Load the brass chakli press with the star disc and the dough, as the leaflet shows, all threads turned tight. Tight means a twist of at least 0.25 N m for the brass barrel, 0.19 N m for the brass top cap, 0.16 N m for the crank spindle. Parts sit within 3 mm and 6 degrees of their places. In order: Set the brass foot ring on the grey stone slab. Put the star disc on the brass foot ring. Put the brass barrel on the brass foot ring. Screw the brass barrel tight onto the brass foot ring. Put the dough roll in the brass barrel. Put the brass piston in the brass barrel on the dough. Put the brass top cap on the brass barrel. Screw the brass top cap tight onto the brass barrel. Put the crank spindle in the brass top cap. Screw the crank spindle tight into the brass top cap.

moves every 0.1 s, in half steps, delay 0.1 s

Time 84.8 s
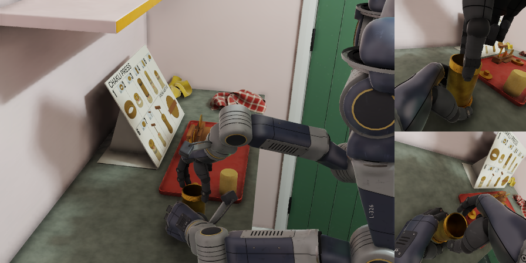C526 R504651479500600500435501576064t515507625i524586625m506586625r490540566l479540559e595626471 L505672480527561574584523451057t515489624i521418625m504416625r488417621l472420609e585638408

R503498502500394500500
R503500502500394500500
R502500501499396502500
R502500501497396500500e469500515
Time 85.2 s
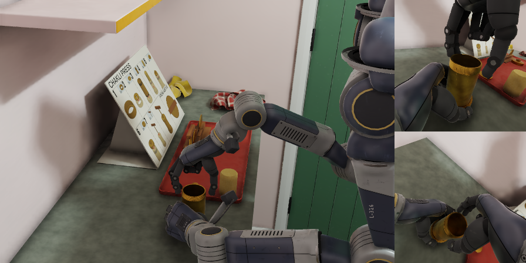C526 R504651479501600501400500506064t515507625i524586625m506586625r490540566l478539560e599634485 L505672480527561574584523451057t515489624i521418625m504416625r488417622l472420609e585638408

R502500501498396499500
R502500501500396500500
R502500501500394500500
R502498501498394499500e408466500
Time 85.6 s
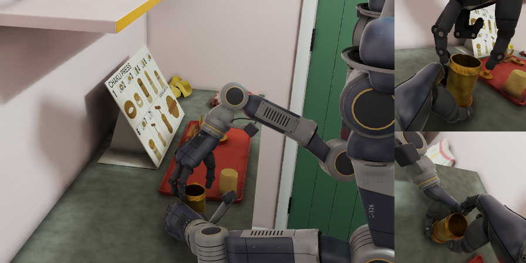C526 R504651479500600501425500434064t515507625i524586625m506586625r490540566l478539560e589633487 L505672480527561574584523451057t515489624i521418625m504416625r488417622l472420609e585638408

R502498501498394499500
R502498501499404502500
R502498501499432502500
R502498501500456500500
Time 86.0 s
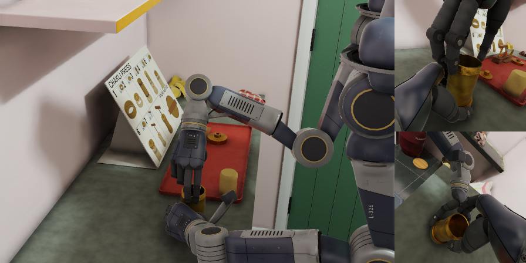C526 R504651480500600500498500400064t515507625i524586625m506586625r490540566l478539560e569624490 L505672480527561574584523451057t515489624i521418625m504416625r488417621l472420609e585638408

R503498500500466500500
R503498500500468500500
R500498500500468500500e478496546
R500498500500466500500e477500572
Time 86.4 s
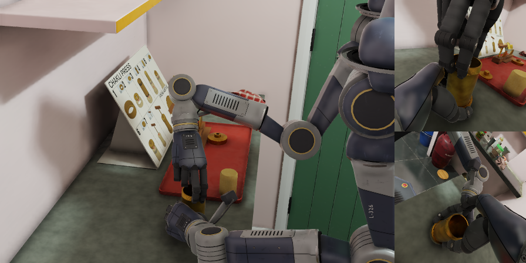C526 R504651479500600500522500402064t515507625i524586625m506586625r490540566l478539560e565622492 L505672480527561574584523451057t515489624i521418625m504416625r488417621l472420609e585638408

R503502502500460500500e473492577
R504500501500454500500e467478572
R503500500500450500500e463468564
R503500500500446500500e458458554
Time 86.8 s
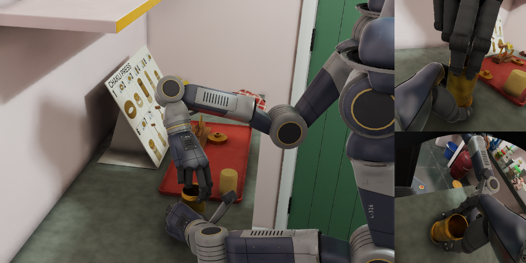C526 R504650479500600500550500414064t515507625i524586625m506586625r490540566l478539560e559620507 L505672480527561574584523451057t515489624i521418625m504416625r488417621l472420609e585638408

R503500500500436500500e451444543
R503500500500426500500e445428531
R503502502498430499500e449426515
R503506502498446499500e466444500
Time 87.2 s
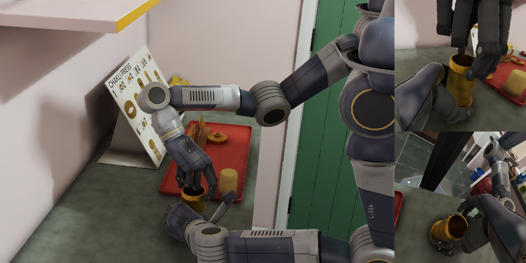C526 R504651479500600500585500447064t515507625i524586625m506586625r490540566l478539560e548608517 L505672480527561574584523451057t515489624i521418625m504416625r488417621l472420609e585638408

R503506500500464500500
R503504500500482500500
Lt497488499i501504500r500502500
hold
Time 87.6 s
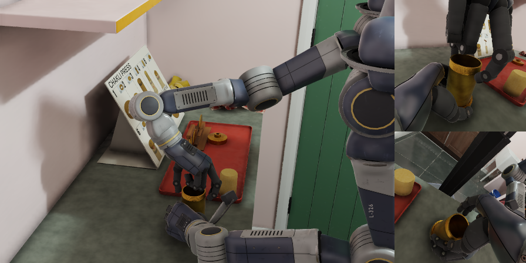C526 R504652479500600500596500474064t515507625i524586625m506586625r490540566l478539560e544600516 L505672480527561574584523451057t515489624i521418625m504416625r488417621l472420609e585638408

R503498500t500506500i500495500m500495500
Rt500510500
Ri500495500m500495500
Rt500498500i500495500m500495500
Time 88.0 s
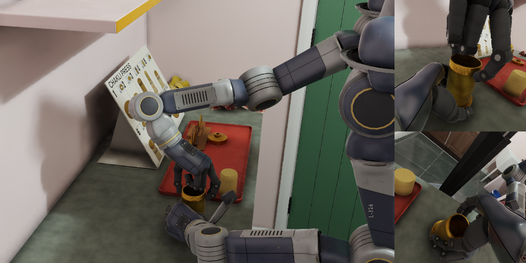C526 R504652479500600500596500474056t515511625i524582625m506582625r490540566l478539560e544600516 L505672480527561574584523451057t515489624i522418625m504416625r487417622l472420609e585638408

Ri500495500m500495500
Rt501510499m500496499r500500499l501500499
Rt502526496i499491499m500492498r500500497l501500497
Rt503537491i498486497m500487496
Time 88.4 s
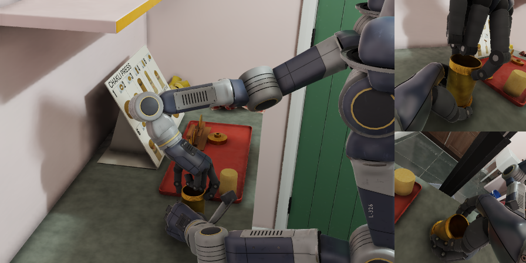C526 R504652479500600500596500474052t515511625i524577625m506578625r490540566l479539559e544600516 L505672480527561574584523451057t514489624i522418625m504416625r487416622l472420609e585638408

R504500501500506500500t503534492r500500497l501500497 Lt499488499
R504500501500520500500i498483497m500484496r500500497l501501497
R504502501500542500500t502529494i499485498m500485497e515520531
R504502501500570500500t503526495i499488498m500487497r500500497l500500498
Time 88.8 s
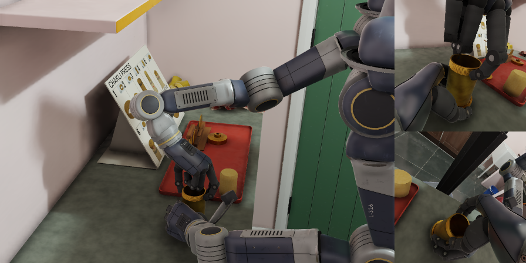C526 R504652479500600500593500464049t514514624i524577625m506578625r490540562l479539555e544601517 L505672480527561574584523450057t514489624i522418625m504416625r487416622l472420609e585638408

R503502500500592500500t503522497i499490499m500490498r500501497l500500498
R503502500500602500500t504517498i498493499m500492498l500500498
R503500502499602502500t504514499i498494499m500493499r500501497l500501498
R503500502499602502500t504513499i499495499m500494499
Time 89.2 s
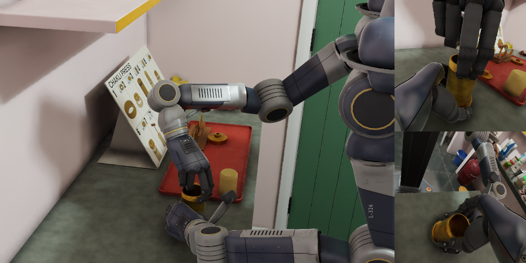C526 R504652479500600500550500414050t513513624i524577625m506579625r490541559l479540553e554612527 L505672480527561574584523450057t514489624i522418625m504416625r487416622l472420609e585638408

R502502501500602500500i499494499m500493499r500501498l500501499 Lt500488499
R502500501500602500500t505517498i499492499m500491498l500501499
R502500501500604500500t505521497i498489499m500489498r500501499l500501499
R503500502500604500500t505522496m499488497r499501499
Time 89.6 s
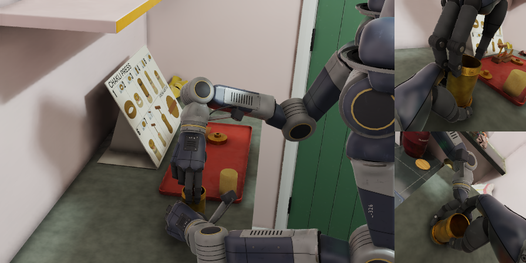C526 R504652479500600499468500405050t514513625i524578625m506579625r490542556l478541551e576629528 L505672480527561574584523450057t514489624i522417625m504416625r487416622l472420609e585638408

R503500502501602498500i498488498
R503500502501602498500t505521497
R502500504502602501500t504519497i499488498m500489498r500501500
R503500502502602501500
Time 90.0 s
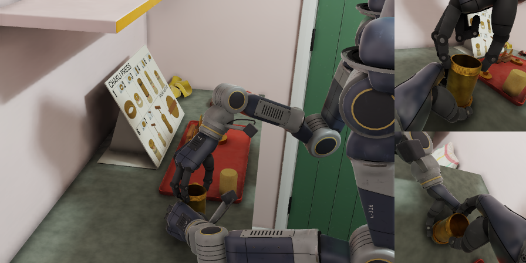C526 R504652479500600499417500445050t515514625i524578625m505579625r489542556l478541551e587635523 L505672480528561574584523450057t515489624i522418625m504416625r487416622l472420609e585638408

R503500502503602500500
R503500502501602498500 Lt501488499i499505500
R502500501501602498500t502518497i498489498e454488481 Lt501481498i499508500m500506500r500503500
R502500501501602498500 Lt502469494i499514498m500509499r500505500
